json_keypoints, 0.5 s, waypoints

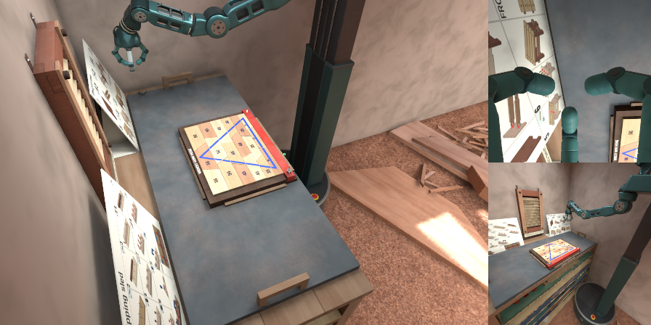R 722 -113 231, 7 -4 -100, -79 60 -8, 35, tips 0 -26 137, 22 13 136, -22 13 136. Base. Camera 751 1103 872, -27 -64 -72, -93 38 1
{"arm": {"points": [713.1, -107.8, 350.2, 743.7, -129.0, 232.9, 700.4, -96.0, 228.4], "thumb": [0.0, -25.5, 136.6], "index": [22.3, 12.9, 136.3], "middle": [-22.1, 12.8, 136.0]}, "base": [0.0, 0.0, 0.000]}

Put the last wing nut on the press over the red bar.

{"arm": {"points": [713.6, -108.0, 232.9, 744.1, -129.1, 115.6, 700.9, -96.3, 111.1], "thumb": [0.0, -25.2, 136.6], "index": [22.7, 12.5, 136.4], "middle": [-22.6, 12.5, 136.1]}}
